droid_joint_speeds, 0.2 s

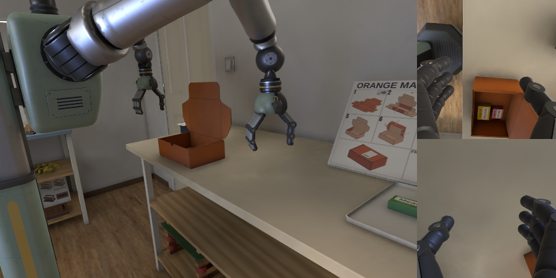R joints 126 55 -135 103 -71 16 -13, 513 -385 120, 0 0 -100, -82 57 0, 93, tips 0 -56 145, 23 54 147, 0 54 147, -23 54 146. L joints 132 47 -122 127 -74 22 -15, 430 234 192, 1 0 -100, 100 0 1, 95, tips 0 57 145, 23 -56 146, 0 -56 147, -23 -56 147. Torso joints 702. Base. Camera -70 -861 326, 58 78 -24, 79 -61 -7

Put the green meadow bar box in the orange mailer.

[-0.17, 0.12, 0.03, -0.67, -0.12, 0.04, -1.38, 0.26, 0.000, 0.000, 0.000, 0.000, 0.000, 0.000, 0.000, 0.000, 0.000, 0.000, 0.000, 0.000, -0.01, 0.00, 0.00, 0.00, 0.01, -0.01, 0.01, 0.24, 0.000, 0.000, 0.000, 0.000, 0.000, 0.000, 0.000, 0.000, 0.000, 0.000, 0.000, 0.000, 0.005, 0.000, 0.000, 0.00]
